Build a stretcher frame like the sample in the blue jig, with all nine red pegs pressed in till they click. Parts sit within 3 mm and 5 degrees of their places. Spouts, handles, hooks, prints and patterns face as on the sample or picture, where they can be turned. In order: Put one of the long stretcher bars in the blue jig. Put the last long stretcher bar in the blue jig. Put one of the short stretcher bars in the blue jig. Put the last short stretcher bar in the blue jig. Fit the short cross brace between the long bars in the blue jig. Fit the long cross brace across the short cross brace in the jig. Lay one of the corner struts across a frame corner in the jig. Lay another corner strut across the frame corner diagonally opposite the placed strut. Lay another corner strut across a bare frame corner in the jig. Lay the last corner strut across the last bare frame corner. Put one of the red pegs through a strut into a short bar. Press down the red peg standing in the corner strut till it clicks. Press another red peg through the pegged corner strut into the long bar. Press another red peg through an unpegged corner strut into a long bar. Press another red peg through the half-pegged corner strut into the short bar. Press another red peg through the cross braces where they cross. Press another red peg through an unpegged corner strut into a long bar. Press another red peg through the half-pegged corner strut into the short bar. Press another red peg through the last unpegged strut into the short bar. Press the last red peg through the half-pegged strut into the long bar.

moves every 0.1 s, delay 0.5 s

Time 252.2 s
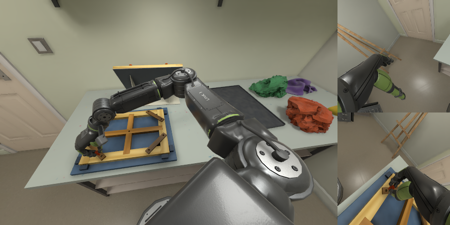C545 R424615302500600501408500460007t514536624i524556625m505559626r490543556l478542551e515555340 L370533212501600499596499471096t515512623i521394624m504394625r487393622l472396602e408523141 E462545

hold
R502504500t502520493i498491497m500488494
R503509500t502522492i498490496m500487493
R503512500
R502510500
R501506500
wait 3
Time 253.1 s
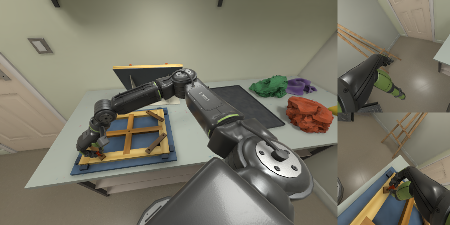C545 R425617302500600500408500460006t514536624i523556625m506559626r490543556l478542551e516556340 L370533212501600499596499471096t515512623i521394624m504394625r487393622l472396602e408523141 E462545

R501501499
hold
R501504499
R501507500
R502510500
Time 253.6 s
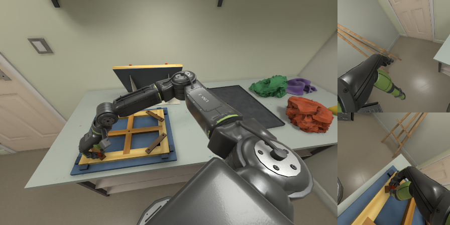C545 R424619302500600501408500460006t514536624i524555625m506558625r490543556l478542551e516557340 L370533212501600499596499471096t515512623i521394624m504394625r487393622l472396602e408523141 E462545

R502512500
R503513501
R504515501
R504515501t504524491i498492497m500488495
hold
